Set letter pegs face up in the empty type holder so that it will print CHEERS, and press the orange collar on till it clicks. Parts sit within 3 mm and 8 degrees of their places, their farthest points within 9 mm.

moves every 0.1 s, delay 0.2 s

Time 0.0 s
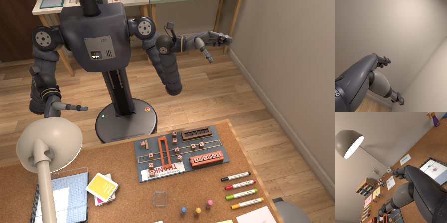C552 R420630340593519468465513407096t515488623i521606624m504606625r487607622l472604602e338681401 L549602404574515435434531432096t515512623i521394624m504394625r487393622l472396602e508681434

hold
R500498500 L500498500
R500493500e500493500 L500493500e500493500
R500487500e500486501 L500487500e500487501
R500481501e500481500 L500481501e500481500
R500476501e501478497 L500476501e501477496
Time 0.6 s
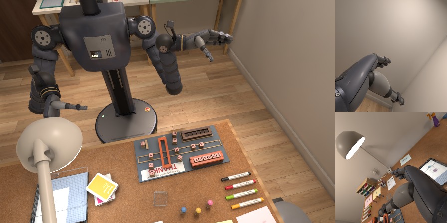C552 R420626340593519468465513407096t515488623i521606624m504606625r487607622l472604602e338678400 L549597404574515435434531432096t515512623i521394624m504394625r487393622l472396602e509678433

R500474500e502477496 L500475500e501476495
R500478500e501479499 L500478500e500478498
R500481500e500480501 L500480500e500480501
R500481500e499480501 L500480501e500480501
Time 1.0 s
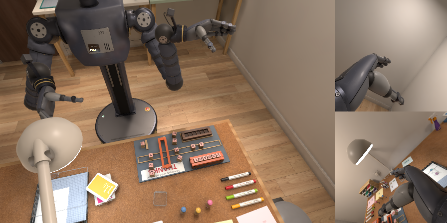C552 R420616340593519468465513407096t515488623i521606624m504606625r487607622l472604602e338668399 L549588404574515435434531432096t515512623i521394624m504394625r487393622l472396602e509668432

R500480500e499480500 L500480500e500480501
R500480500e500480500 L500480500e500480501
R500479500e500480500 L500479500e500480500
R500480500e500480501 L499480500e499480501
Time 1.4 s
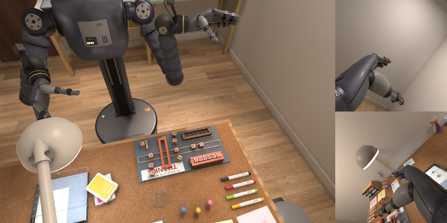C552 R420608340593519468465513407096t515488623i521606624m504606625r487607622l472604602e338659399 L549579404574515435434531432096t515512623i521394624m504394625r487393622l472396602e509659432

R500479500e500479501 L499480500e500480501
R499479500e500479500 L500479501e500479500
R500479500e500480500 L500479500e500479499
R500483500e499481502 L500483500e499483503
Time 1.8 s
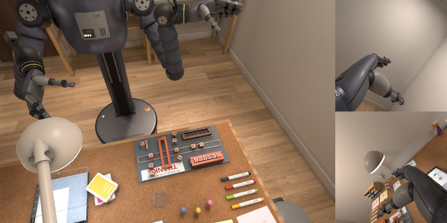C552 R420598340593519468465513407096t515488623i521606624m504606625r487607622l472604602e338650399 L549570404574515435434531432096t515512623i521394624m504394625r487393622l472396602e509649432

R500489500e497486505 L500489500e498488507
Re498493504 Le498495505
R500499501
hold
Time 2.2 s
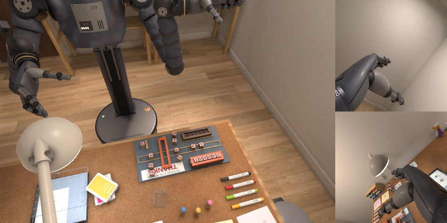C552 R420593340593519468465513407096t515488623i521606624m504606625r487607622l472604602e338644401 L549565404574515435434531432096t515512623i521394624m504394625r487393622l472396602e508644434

hold
L500499500
hold
Li499500500m500507500r500502500
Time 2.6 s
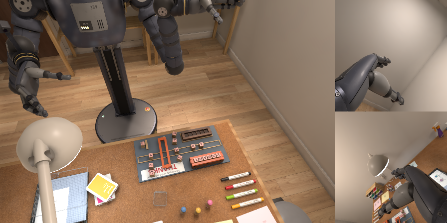C552 R420593340593519468465513407096t515488623i521606624m504606625r487607622l472604602e338644401 L549565404574515435434531432096t515512623i521394624m504394625r487393622l472396602e508644434

Li497500500m500533494r500520501l501508504
Li495500500m501555473r501551487l503537506
Li495500500m502550457r502562457l507561486
Lm502526462r502540448l506552460
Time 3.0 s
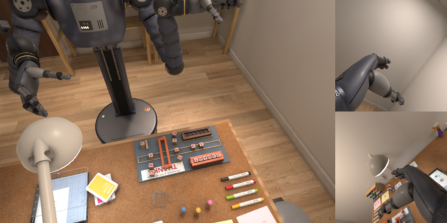C552 R420593340593519468465513407096t515488623i521606624m504606625r487607622l472604602e338644401 L549565404574515435434531432085t515512623i518395624m504430617r488419621l473410608e508644434

Lm501507479r502514464l504525456
Lm500502492r501501487
Lm500501495
Lm500500496r500500498
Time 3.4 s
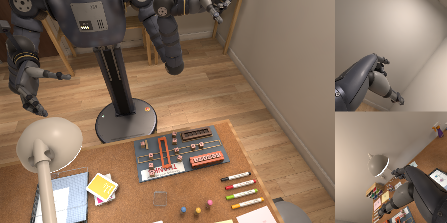C552 R420593340593519468465513407096t515488623i521606624m504606625r487607622l472604602e338644401 L549565404574515435434531432072t515512623i515395624m506456578r490461570l479462564e508644434

Lr500500498l501500498
Lr500500498
Ri499500500m500496500 Ll500500498
Ri497500500m500476497r500484501l500495502 Lr500499499
Ri496500500m501450480r500456492l502471507 Lr500499499
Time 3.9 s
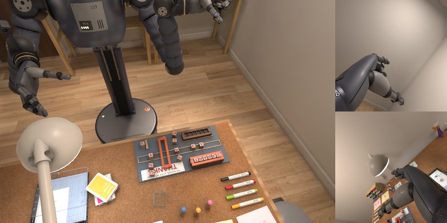C552 R420593340593519468465513407096t515488623i521606624m504606625r487607622l472604602e338644401 L549565404574515435434531432072t515512623i515395624m506456574r490461567l479462561e508644434

Ri495500500m502446456r502439465l506443491 Ll500499499
Rm502467457r503454448l507443463
Rm501489475l504469455
Rm500498493l501493468
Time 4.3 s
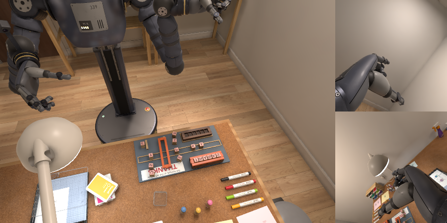C552 R420593340593519468465513407074t515488623i516605624m505548593r489549599l476556602e338644401 L549565404574515435434531432072t515512623i515395624m506456574r490460566l479461560e508644434

Rm500499495l500500490
Rr500501496l501500496
Rr500501496
hold
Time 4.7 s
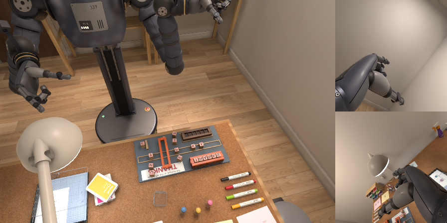C552 R420593340593519468465513407072t515488623i515605624m506544576r490539570l479538562e338644401 L549565404574515435434531432072t515512623i515395624m506456574r490460566l479461560e508644434

hold
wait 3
R499504501500500501500t500502500i500496501 Lt500498500i500504501
R497510503500500502500t500510502i500484502 Lt500490502i500516502
R493523507500501504500t500513501i500483501 Lt500487501i500517501
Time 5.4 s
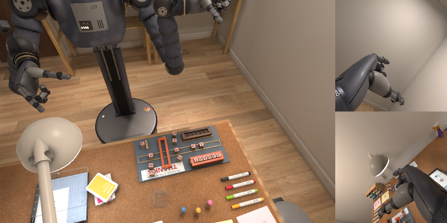C552 R420593340593519468465513407072t515488623i515605624m506544574r490540566l479539560e337644401 L549565404574515435434531432072t515512623i515395624m506456574r490460566l479461560e508644434

R489536511500502505500t500514500i500487500 Lt500486500i500513500
R487544514501502507500t500511500i500489500 Lt500489500i500511500
R486547516501502508500t500512500i500487500e476510538 Lt500488500i500513500
R487549516501502508500t500514500i500488500e476507540 Lt500486500i500512500
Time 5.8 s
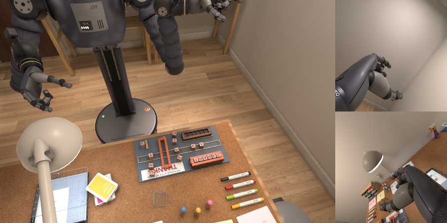C552 R416606344591525466463511408047t515503624i515587625m506544574r490540566l479539560e330649413 L549565404574515435434531432047t515497624i515413625m506456574r490460566l479461560e508644434

R487549515501503508500t500512500i500488500e479505541 Lt500488500i500512500
R486549515501503508500t500510500i500495500e482504540 Lt500490500i500505500
R486549515501502508500t500509500i500495500e484503539 Lt500491500i500505500
R487549515501503508500t500503499i500493499l500500499e487501538 Lt500497499i500507499r500500499
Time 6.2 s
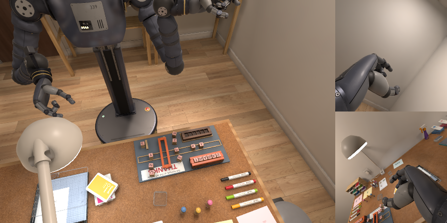C552 R410628350585537463458507409024t515518624i515571625m506543574r490540566l479539560e321652431 L549565404574515435434532432025t515482624i515429625m506456574r490460566l479461560e508644434

R487549515501503508500t501518495i503477493m500500498r500500497l500500498e491499537 Lt502482495i503523493m500500498r500500497l500500498
R486549515502503508500t500502500i500497500m500500501r499500500l500501500e494499536 Lt500498500i500503500m500500501r499500500l500501500
R486548514502503508500t501516496i502488496m500500499r500500499l500501499e497499533 Lt501484496i502512496m500500499r500500499l500500499
R488545513501503507500t499494502i498512503m500500501r500500501l500500501e499499530 Lt499506502i498488503m500500501r500500502l500500501
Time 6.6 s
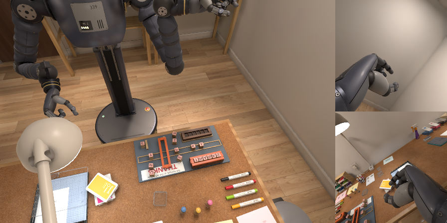C552 R404650357579548461454503411004t516531622i517556622m506543573r490540565l479539559e316652448 L549565404574515435434531432004t516469622i517444622m506456573r490460565l479461559e508644434

R489540512501502506500 Lr500500501
R493527509501502504500r500500501
R496514505501501503500t500496501
R498506501
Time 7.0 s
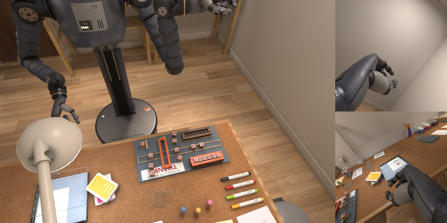C552 R398670363572556459450500413013t515527624i515566625m506543574r490540566l479539560e317651459 L549565404574515435434531432013t515473624i515434625m506456574r490460566l478461560e508644434

hold
R500500500
hold
hold
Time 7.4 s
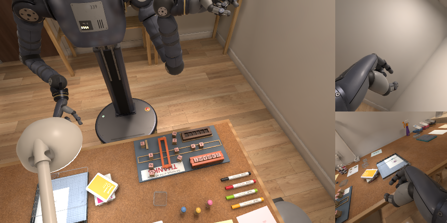C552 R397672363571558459450500413015t515526624i515567625m506543574r490540566l479539560e317651459 L549565404574515435434531432014t515474624i515433625m506456574r490460566l478461560e508644434

L500501498501501500500
L501504493503502501500
L501508486506505501500
L500512478510508502500
L500517472513510503500
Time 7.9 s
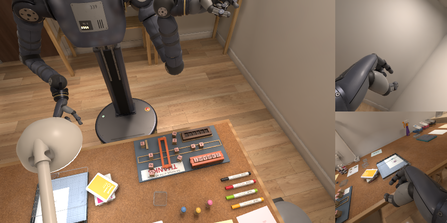C552 R397672364571557459450500413015t515526624i515567625m506543574r490540566l479539560e317651459 L549566402573518434432533435014t515474624i515433625m506456574r490460566l478461560e508645434

L498523466516513503500
L496529461519516503500
L493535458520519504500
L490542457522521505500
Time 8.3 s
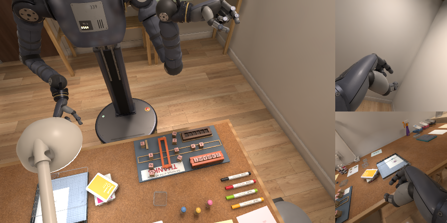C552 R397672363571557459450500413015t515526624i515567625m506543574r490540566l479539560e317651459 L548575388559536428421542456014t515474624i515433625m506456574r490460566l478461560e507646436

L485548457523524506500e500505510
L480553458523527506500
L476556462522528506500
L472559466521530507500
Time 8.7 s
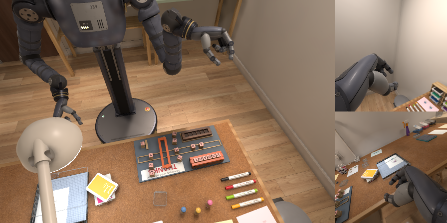C552 R397672363571557459450500413015t515526624i515567625m506543574r490540566l479539560e317651459 L540599367527567431410542506014t515474624i515433625m506456574r490460566l478461560e506649440

L469561470519532507500
L468560475515532507500
L469559481511531508500
L471557486508529510500e504506520
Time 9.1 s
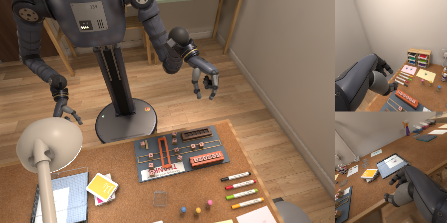C552 R397672363571557459450500413015t515526624i515567625m506543574r490540566l479539560e317651459 L527623355495585447419527551014t515474624i515433625m506456574r490460566l478461560e505652446

L473553492505526512500e507504521
L476548497502523513500e505504521
L480543500499519514500e503503520
L483538503498515515500e503502519
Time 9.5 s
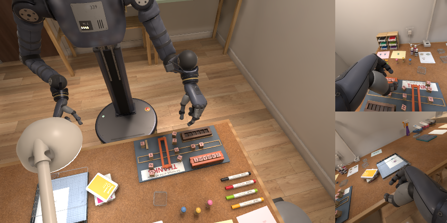C552 R397672363571557459450500413015t515526624i515567625m506543574r490540566l479539560e317651459 L513647350463586465444509583014t515474624i515433625m506456574r490460566l478461560e506654454

L488532506497511514500e503502518
L492527506496507514500e503502517
L496523506496504513500e503501514
L499520506497502511500e502500512
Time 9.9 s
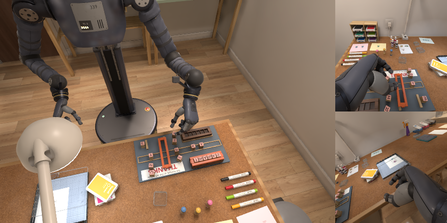C552 R397672363571557459450500413015t515526624i515567625m506543574r490540566l479539560e317651459 L506663352439574473462502592014t515474624i515433625m506456574r490460566l478461560e508655462

L501516506497501510500e502500511
L502512505497500508500e502500509
L503510504498499506500e501500507
L502507502499499504500e500500504
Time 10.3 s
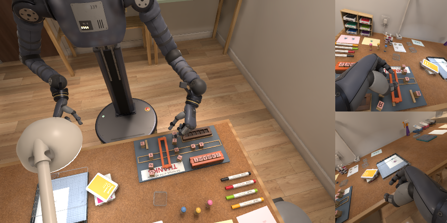C552 R397672363571557459450500413015t515526624i515567625m506543574r490540566l479539560e317651459 L505670355426562472465500593014t515474624i515433625m506456574r490460566l478461560e509655467

L501504501
hold
hold
hold
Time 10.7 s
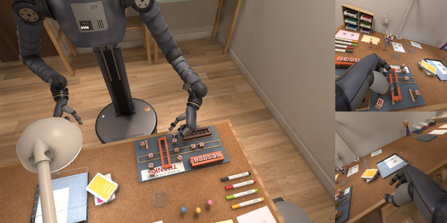C552 R397672363571557459450500413015t515526624i515567625m506543574r490540566l479539560e317651459 L506673355424558470464500593014t515474624i515433625m506456574r490460566l478461560e509655468

B503500504
B510500517
B520501535
R502501497 L502502499 B528501551
R503501497 L503502499500499501500 B534502559
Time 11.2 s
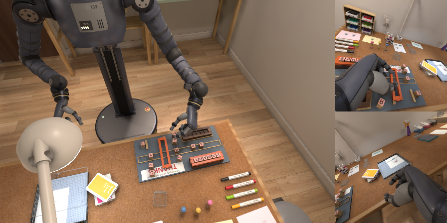C552 R402671361572557461453500412015t515526624i515567625m506543574r490540566l479539560e319651450 L510672356425558468460500592014t515474624i515433625m506456574r490460566l478461560e510655469

L502501500 B536502561
L501500501500500500500 B534502558
B528501548
B520501534
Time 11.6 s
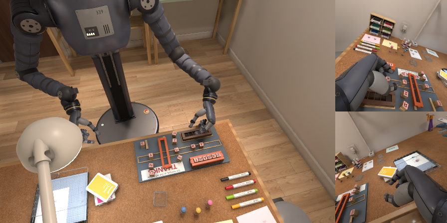C552 R428672346578558475470500405015t515526624i515567625m506543574r490540566l479539560e330651419 L535673361432557454444500583014t515474624i515433625m506456574r490460566l478461560e514655473

B510500517
L498498500
R497499502 L497498500
hold
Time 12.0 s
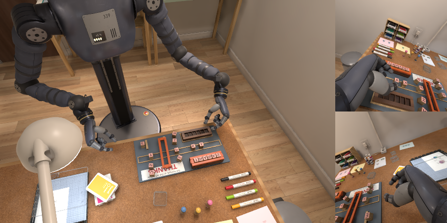C552 R442672340580558482478500402015t515526624i515567625m506543574r490540566l479539560e336651408 L547673366436557449437500578014t515474624i515433625m506456574r490460566l478461560e516655474

hold
hold
hold
hold
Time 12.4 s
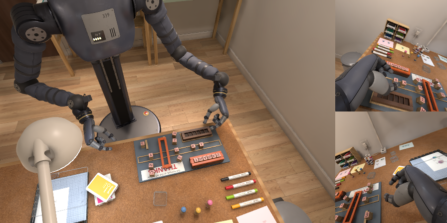C552 R441672341580558482478500402015t515526624i515567625m506543574r490540566l479539560e335651409 L546673365436557449437500578014t515474624i515433625m506456574r490460566l478461560e516655474

L496501501501498498500
L490503500503496496500
L477507500508492493500
L465511501512487489500
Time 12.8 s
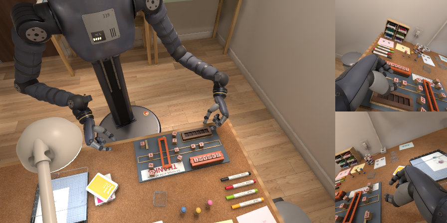C552 R441672341580557482478500402015t515526624i515567625m506543574r490540566l479539560e335651409 L545673366439559448436500576014t515474624i515433625m506456574r490460566l478461560e514656475

L459512502514485487500e454516502
L458512501515484487500e449516493
L459513500517483487500e459511490
L458514500519483488500e471507486
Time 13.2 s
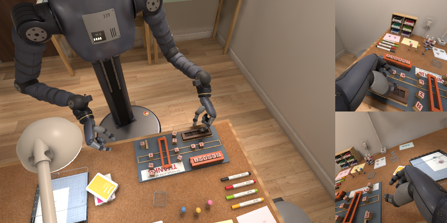C552 R441671341580557482478500402015t515526624i515567625m506543574r490540566l479539560e335651409 L531679366459577451422499563014t515474624i515433625m506456574r490460566l478461560e497662477

L459514500519483489500e480505480
L461513499518483491500e486503474
L470510499515487493500e493501476
L482506499509493496500e499500483
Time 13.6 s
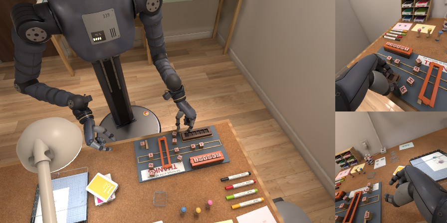C552 R441672341580557482478500402015t515526624i515567625m506543574r490540566l479539560e335651409 L513685367485593466408500540015t515474624i515433625m506456574r490460566l478461560e486664469

L493504500505497499500e501500492
L498502501502499500500e501500497
hold
hold
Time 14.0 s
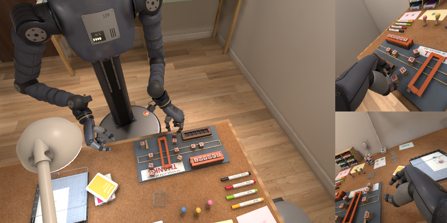C552 R441672341580557482478500402015t515526624i515567625m506543574r490540566l479539560e335651409 L507688367493597477405500530015t515474624i515433625m506456574r490460566l478461560e486664464

L501501500
L503504499e506499500
L505508499e511499501
L504510500e512499502
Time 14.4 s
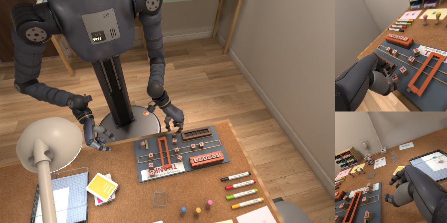C552 R441672341580557482478500402015t515526624i515567625m506543574r490540566l479539560e335651409 L507688367493597477405501530015t515474624i515433625m506456574r490460566l478461560e487664464

L502510500e511499503
L501508500t500495499i500504499m500500499r500500499l501500499e510498502
L500505500t500497500i500502500m500500501r500500501l501500500e509498501
L500503500t500496500i500503500m500500501r500500501e509498500
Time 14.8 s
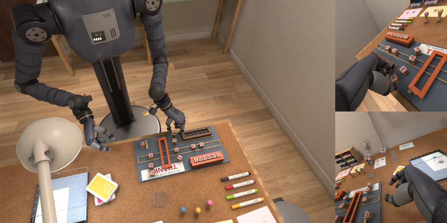C552 R441672341580557482478500402015t515526624i515567625m506543574r490540566l479539560e335651408 L508692367493597477405501530014t515474624i515433625m506456574r490460566l478461560e492663465

Lt500498501i500502501e509498500
Lt500497500i500504500
Lt500497500i500504500
Lt500497499i500504499m500500499r500500499
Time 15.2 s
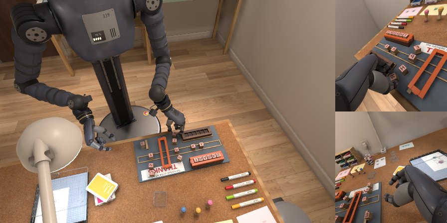C552 R441672341580557482478500402015t515526624i515567625m506543574r490540566l479539560e335651409 L508693367493597477405501530008t515469624i515437626m506456575r490460567l479461560e495663465

Lt500491497i501509497m500500497r500500497l500500498
Lt501486495i502514495
L500497500t501485495i502514495m500500497r500500497l501500497
L500493500500502499500m500500497r500500497
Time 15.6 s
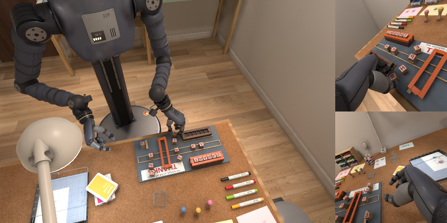C552 R441672341580557482478500402015t515526624i515567625m506543574r490540566l479539560e335651409 L508693367493597477405501530005t515468624i515439625m506456573r490460565l479461558e495663465

L503485500500507499500m500500497r500500497l501500497
L506480501501512499500m500500497r500500497
L510482501501518499500m500500497r500500497l500500498
L512487500500523499500m500500497r500499497l500500498
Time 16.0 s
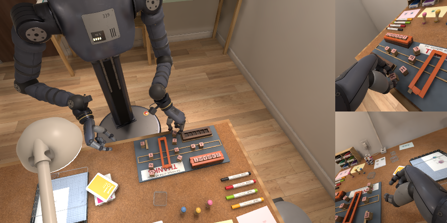C552 R441672341580557482478500402015t515526624i515567625m506543574r490540566l479539560e335651409 L509688367492597478408502540004t515467624i516439625m506456569r490460561l479461555e499662466

L513493500500526499500e541484516
L514498501500527499500m500500497r500499498l500499498e542481516
L514500501500528499500
L513500501500528499500
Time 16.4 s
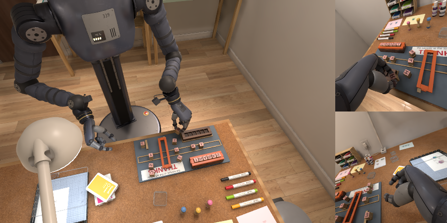C552 R441672341580557482478500402015t515526624i515567625m506543574r490540566l479539560e335651409 L514684367487598482426503567004t515467624i516439625m506456566r490459558l479461553e516655472

L513500501499527499500m500499498r499499499l500499499
L513500500499527499500
L513501501499527499500
L514501501499527499500t502487496r500498499l500499500
